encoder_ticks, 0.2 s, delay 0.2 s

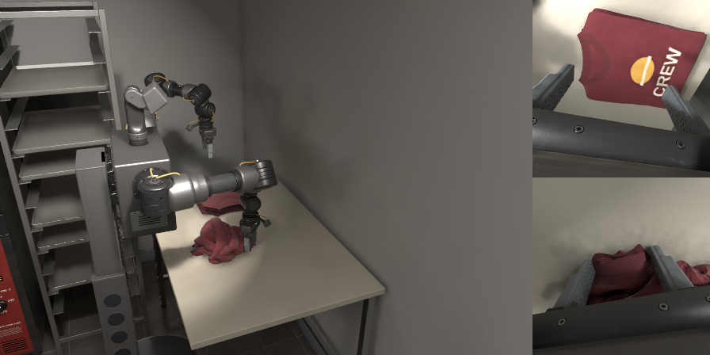R joints 89 -9 -124 86 -56 2 45, 461 19 20, 0 0 -100, -63 -77 0, 70. L joints 146 64 -136 126 -83 21 144, 382 445 301, 0 0 -100, -1 100 0, 110. Torso joints 790. Base. Camera -16 -1478 1079, 31 85 -43, 94 -34 1
3066,1947,635,3021,1413,2070,2556,70,3714,2777,500,3481,1106,2292,3690,110,790,0,0,2048

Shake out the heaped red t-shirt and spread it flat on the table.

3066,1947,634,3020,1413,2071,2555,60,3714,2777,500,3481,1106,2292,3690,110,790,0,0,2048
